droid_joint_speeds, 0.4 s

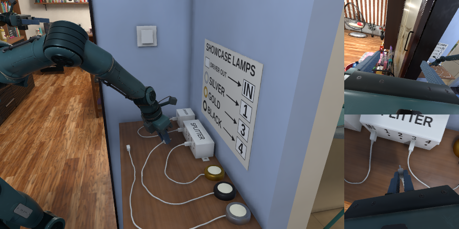R joints 11 111 -53 99 -84 27 25, 340 -624 920, 36 -18 -92, -43 -91 1, 12. L joints 59 44 -23 101 -76 55 -22, 539 145 1296, 46 -88 -7, -89 -47 1, 110. Torso joints 429. Base. Camera -399 -995 1400, 82 38 -42, 42 -91 0

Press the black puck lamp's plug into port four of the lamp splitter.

[-0.26, -0.19, 0.28, -0.32, -0.46, 0.33, 1.22, 1.00, 0.00, 0.00, 0.00, 0.00, 0.00, 0.00, 0.00, 0.00, 0.000, 0.000, 0.000, 0.000]
